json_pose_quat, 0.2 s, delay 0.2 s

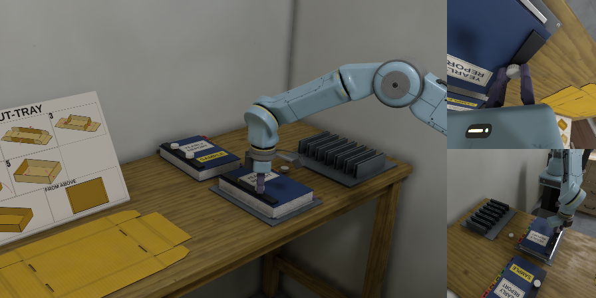R 687 226 870, 1 0 -100, -74 68 0, 23. Base. Camera -179 1120 1531, 68 -60 -41, -65 -76 3
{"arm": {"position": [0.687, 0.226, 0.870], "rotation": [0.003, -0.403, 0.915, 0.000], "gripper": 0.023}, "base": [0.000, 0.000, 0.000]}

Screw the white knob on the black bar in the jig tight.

{"arm": {"position": [0.698, 0.231, 0.869], "rotation": [0.001, 0.039, 0.999, 0.000], "gripper": 0.017}, "base": [0.000, 0.000, 0.001]}
